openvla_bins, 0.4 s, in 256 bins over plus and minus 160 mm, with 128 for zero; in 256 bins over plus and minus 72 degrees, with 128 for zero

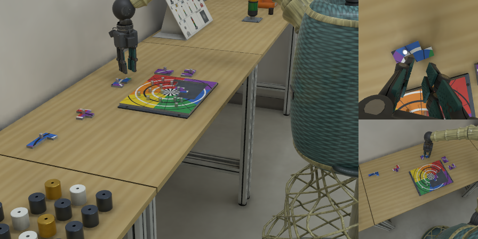R -204 -207 2030, 2 91 42, 84 -24 49, 27. Base. Camera 747, -1 -90 -43

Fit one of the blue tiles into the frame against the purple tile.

93 133 139 128 130 129 62 128 128 128
